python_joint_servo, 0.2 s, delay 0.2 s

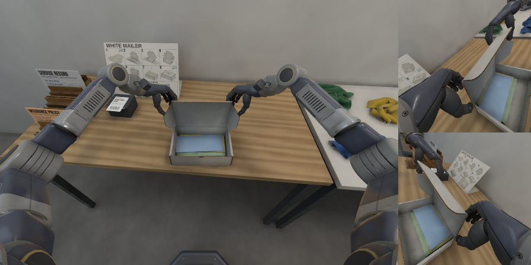R joints 37 75 -73 63 95 -60 -13, 634 -137 982, -10 30 -95, 82 56 9, 43, tips 14 17 124, 21 75 125, 4 75 125, -12 76 122, -28 78 110. L joints 33 72 -66 61 89 -64 -13, 637 120 980, -11 -30 -95, -81 58 -8, 43, tips 14 -17 124, 21 -76 125, 4 -75 125, -12 -76 122, -28 -78 109. Torso joints 580. Base. Head 0 49. Camera 113 0 1438, 66 0 -75, 0 -100 0
right.servo_j([0.654, 1.311, -1.272, 1.093, 1.662, -1.048, -0.227])
right.gripper.move(0.043)
right.move_thumb(0.014, 0.017, 0.124)
right.move_index(0.021, 0.075, 0.125)
right.move_middle(0.004, 0.075, 0.125)
right.move_ring(-0.012, 0.076, 0.122)
right.move_little(-0.028, 0.078, 0.110)
left.servo_j([0.580, 1.254, -1.151, 1.062, 1.551, -1.114, -0.232])
left.gripper.move(0.043)
left.move_thumb(0.014, -0.017, 0.124)
left.move_index(0.021, -0.076, 0.125)
left.move_middle(0.004, -0.075, 0.125)
left.move_ring(-0.012, -0.076, 0.122)
left.move_little(-0.028, -0.078, 0.109)
torso.move(0.580)
base.move(0.000, 0.000, 0.000)
head.move(0.002, 0.851)

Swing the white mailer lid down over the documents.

right.servo_j([0.681, 1.293, -1.326, 1.204, 1.627, -0.996, -0.136])
right.move_thumb(0.015, 0.018, 0.124)
left.servo_j([0.604, 1.214, -1.182, 1.172, 1.500, -1.086, -0.149])
left.gripper.move(0.042)
left.move_thumb(0.016, -0.019, 0.124)
left.move_index(0.021, -0.075, 0.125)
torso.move(0.581)
